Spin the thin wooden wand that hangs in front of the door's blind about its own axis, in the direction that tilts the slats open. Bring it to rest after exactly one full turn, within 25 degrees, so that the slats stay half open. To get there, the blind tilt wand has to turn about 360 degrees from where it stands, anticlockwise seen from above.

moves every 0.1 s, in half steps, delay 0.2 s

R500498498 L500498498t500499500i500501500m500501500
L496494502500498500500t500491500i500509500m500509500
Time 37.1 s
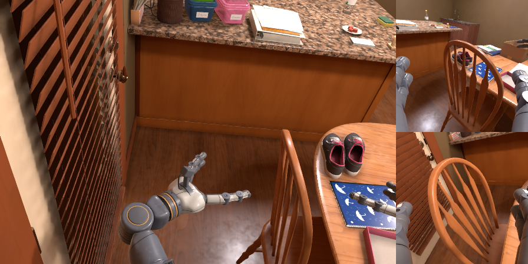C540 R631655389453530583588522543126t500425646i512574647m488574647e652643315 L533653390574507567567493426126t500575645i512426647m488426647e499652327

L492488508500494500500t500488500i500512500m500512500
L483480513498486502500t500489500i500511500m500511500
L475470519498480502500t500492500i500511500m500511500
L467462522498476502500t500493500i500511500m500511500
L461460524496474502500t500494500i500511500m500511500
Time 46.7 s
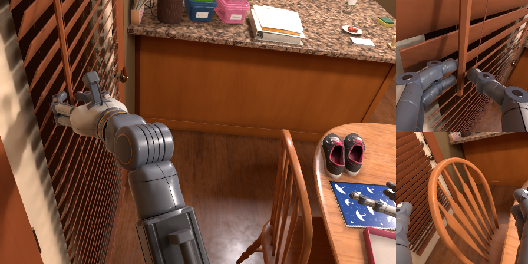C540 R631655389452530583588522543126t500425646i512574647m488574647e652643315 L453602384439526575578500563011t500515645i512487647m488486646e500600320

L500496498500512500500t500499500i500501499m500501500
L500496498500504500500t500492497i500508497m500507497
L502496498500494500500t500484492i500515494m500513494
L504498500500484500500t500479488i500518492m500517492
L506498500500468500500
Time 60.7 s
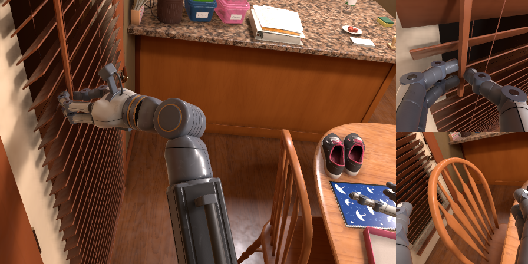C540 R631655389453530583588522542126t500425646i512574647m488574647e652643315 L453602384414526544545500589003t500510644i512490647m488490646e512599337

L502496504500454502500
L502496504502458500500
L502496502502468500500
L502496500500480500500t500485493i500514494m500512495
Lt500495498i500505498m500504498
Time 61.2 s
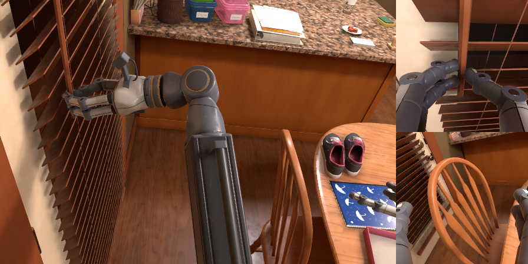C540 R631655389453530583588522542126t500425646i512574647m488574647e652643315 L453602385404526504504500600003t500510644i512490647m488490646e517597361

L502496496500504500500t500501500i500499500m500499500
L500496494500522500500t500502500i500498500m500498500
L501498490500540500500t500503500i500497500m500497500
L499498488500554500500t500503500m500497500
L497498488500562500500t500503500
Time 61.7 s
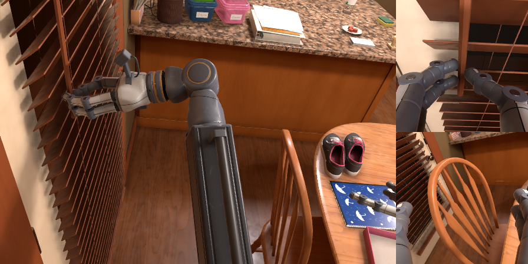C540 R631655389453530583588522542126t500425646i512574647m488574647e652643315 L453602385404526502502500600007t500512645i512487648m488488647e517597362

L495498490500566500500i500497499m500498500
L497498490502566500500t500497501i500506499m500504500
L497496490502560500500
L496496492500550500500i500505500m500505500
L496496496500536500500t500495500i500500499m500505500
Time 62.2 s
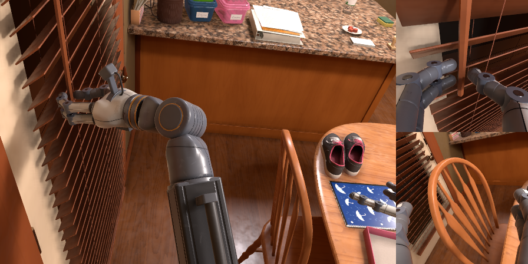C540 R631655389452530583588522543126t500425646i512574647m488574647e652643315 L453602384418526552553500585012t500515645i512486647m488486647e510599333

L498498496502522500500t500498499i500502499m500501500
L500498498502512500500t500491496i500509497m500506497
L500498500500504500500t500484492i500516494m500513494
L502496500500494500500t500478488i500519491m500517491
L502498500500482500500m500516492
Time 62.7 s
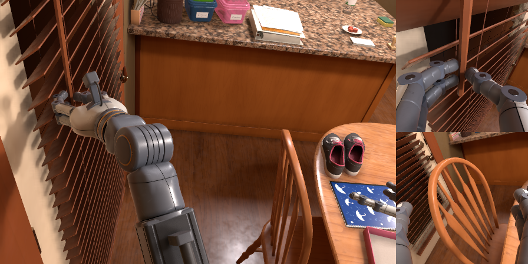C540 R631655389453530583588522543126t500425646i512574647m488574647e652643315 L453602384436525573575500566006t500512646i512489647m488489647e501600321

L504498502500468500500m500516493
L504498504500456500500
L504498504500450500500
L504498504500446500500
L504498506500444500500
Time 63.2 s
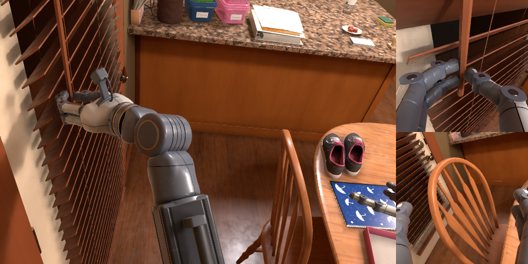C540 R631655389453530583588522542126t500425646i512574647m488574647e652643315 L453602384423526558560500580003t500510645i512490647m488490646e508600329

L504496506500444500500
L502496504500446500500
L502496504500450500500
L502496502500462502500
L502496500500476502500
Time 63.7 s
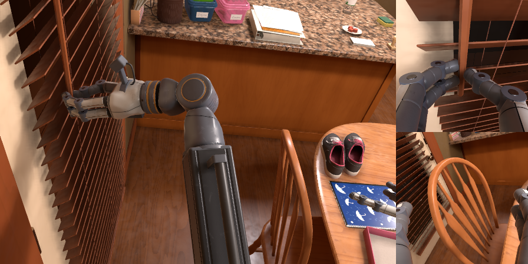C540 R631655389453530583588522542126t500425646i512574647m488574647e652643315 L453602385405526514515500599003t500510645i512490647m488490646e517598355

L502496498500488500500
hold
hold
L502498498t500485493i500514494m500512495
Lt500495498i500505498m500504498
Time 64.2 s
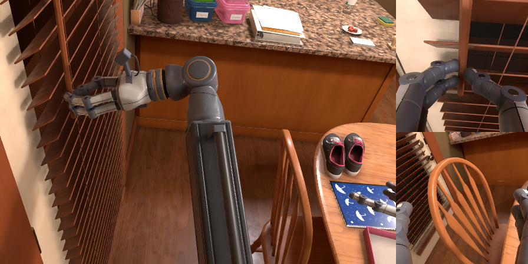C540 R631655389453530583588522542126t500425646i512574647m488574647e652643315 L453602385404526495494500600003t500510645i512490647m488490646e517597367

L504498498t500501500i500499500m500499500
L506496498
L518494499t500501500i500499500m500499500
L532490500t500500499i500501500
L552492499t500505500i500495499m500495500
L570496498t500514500i500487499m500486500
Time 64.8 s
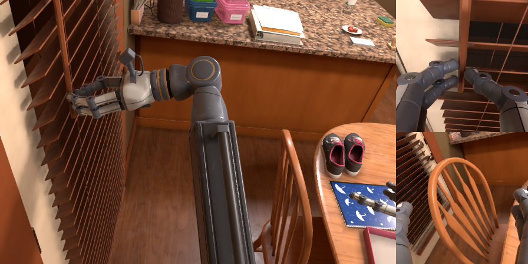C540 R631655389453530583588522542126t500425646i512574647m488574647e652643315 L456601386404526495495500600007t500512645i512488647m488489646e518597367

L582498499t500516501i500485500m500485501
L588496499m500488500
L586498499i500494500m500494500
L576498498
L556498497
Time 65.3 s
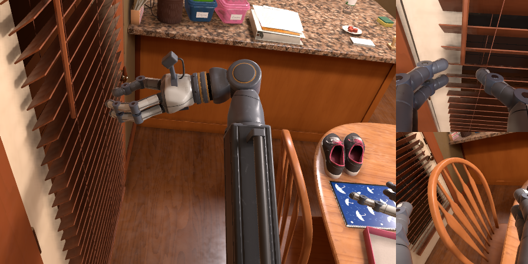C540 R631655389453530583588522542126t500425646i512574647m488574647e652643315 L476601386404526495495500600037t500528646i512474647m488474647e534597367

L536496498
L516496497
hold
L500498498
hold
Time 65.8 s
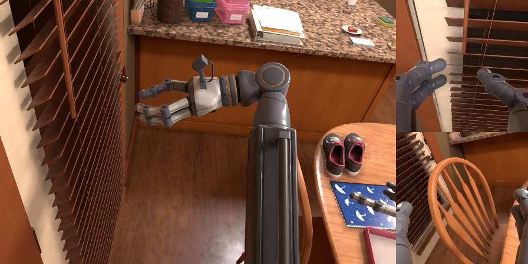C540 R631655389453530583588522542126t500425646i512574647m488574647e652643315 L487601386404526495495500600040t500529646i512472647m488472647e546597367

hold
hold
hold
hold
hold
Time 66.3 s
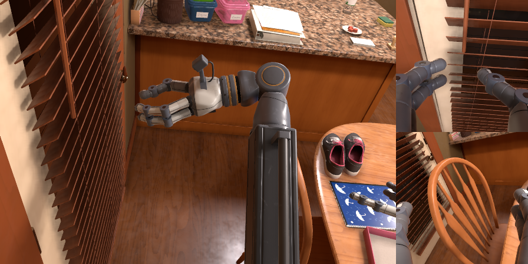C540 R631655389453530583588522542126t500425646i512574647m488574647e652643315 L487601386404526495495500600040t500529646i512472647m488472647e546597367

hold
hold
hold
hold
hold
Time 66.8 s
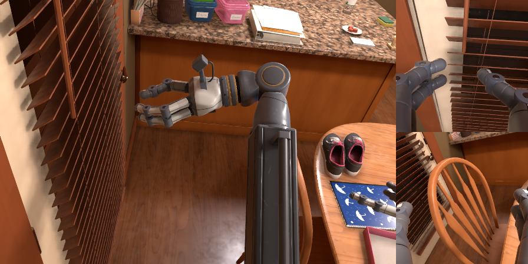C540 R631655389453530583588522542126t500425646i512574647m488574647e652643315 L487601386404526495495500600040t500529646i512472647m488472647e546597367

done
